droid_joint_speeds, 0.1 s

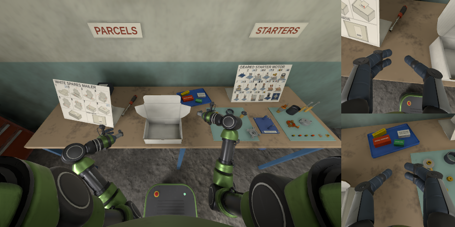R joints 13 -1 127 48 -85 73, 580 -229 986, 78 -3 -63, -2 -100 2, 26, tips 0 -22 146, 12 22 147, -12 21 146. L joints 44 -15 140 65 -106 58, 432 329 985, 78 4 -63, 3 -100 -2, 27, tips 0 23 145, 12 -21 146, -12 -22 146. Torso joints 591. Base. Head 0 53. Camera 108 0 1589, 61 0 -80, 0 -100 0

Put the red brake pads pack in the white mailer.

[0.01, -0.02, 0.03, 0.01, -0.01, 0.00, 0.79, 0.000, 0.000, 0.000, 0.000, 0.000, 0.000, 0.000, 0.000, 0.000, 0.02, -0.01, 0.02, 0.02, -0.01, -0.01, 0.79, 0.000, 0.000, 0.000, 0.000, 0.000, 0.000, 0.000, 0.000, 0.000, 0.000, 0.222, -0.108, 0.01, 0.00, 0.00]
